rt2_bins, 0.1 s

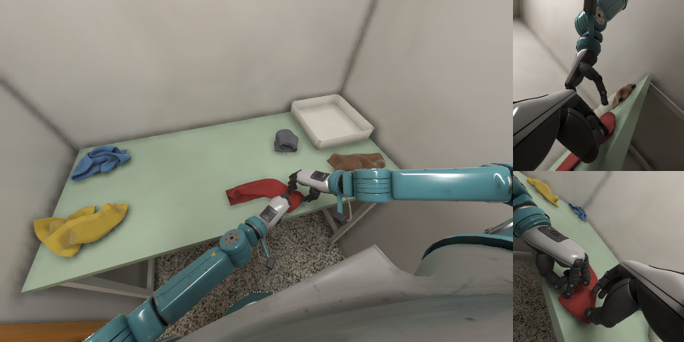R 365 -265 858, 16 7 -99, 90 40 17, 29, tips 15 25 124, 21 69 125, 4 69 126. L 358 -227 817, 32 -63 -71, -31 63 -71, 0, tips 21 -44 80, 19 -40 121, 6 -44 75. Base. Head -22 52. Camera 137 -28 1357, 57 -23 -79, -38 -93 0

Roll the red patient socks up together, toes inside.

0 128 128 127 128 128 128 178 128 128 128 128 128 128 128 128 128 128 128 128 128 128 128 255 128 128 128 128 128 128 128 128 128 128 128 128 128 128
